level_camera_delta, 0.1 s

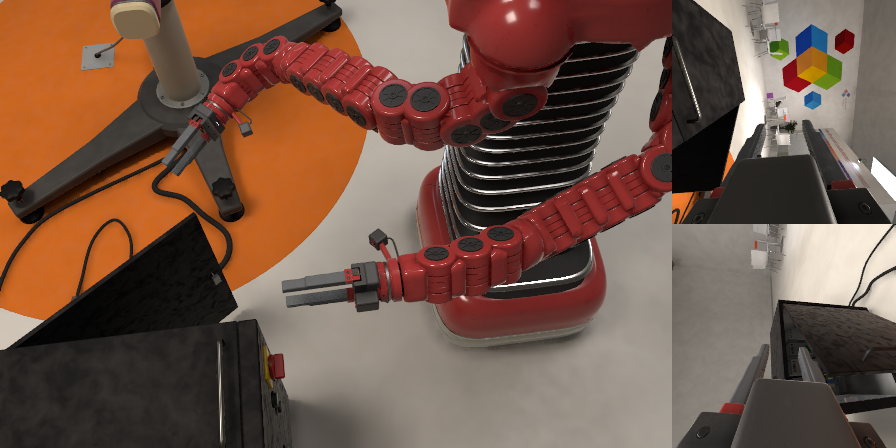R -399 1182 805, -60 21 -77, 13 98 17, 40. L -116 992 424, -99 0 -12, 0 -100 0, 50. Camera 1867, -4 87 48, 100 5 0

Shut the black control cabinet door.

R500531501500500500500 L500532500
